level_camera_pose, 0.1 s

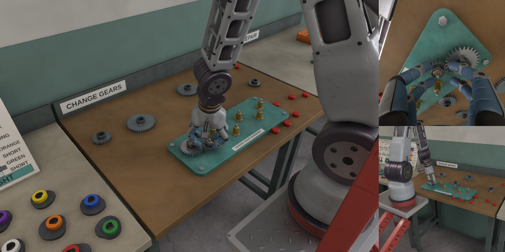R 52 559 636, 0 98 21, -99 -4 16, 33, tips 20 -28 145, 18 21 145, -18 25 146, -18 -22 145. Base. Camera 608, 0 62 78, 100 0 0
R513640409500598521401496516033t500500500i500500500m500500500r500500500 B500500500

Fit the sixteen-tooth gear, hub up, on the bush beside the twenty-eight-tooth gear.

R513640409500598522401496516041t500501500i500510502m500504500r500492501
